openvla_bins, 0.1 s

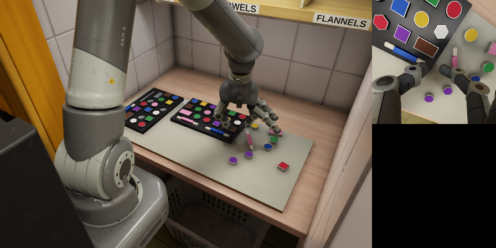R 162 3 905, 5 75 66, 99 3 -12, 18, tips 0 -22 176, 30 124 157, 0 19 178, -30 124 157. Camera 647, -4 -78 -63

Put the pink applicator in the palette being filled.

139 132 127 128 123 124 30 128 128 128 128 128 128 128 128 128 128 128 128
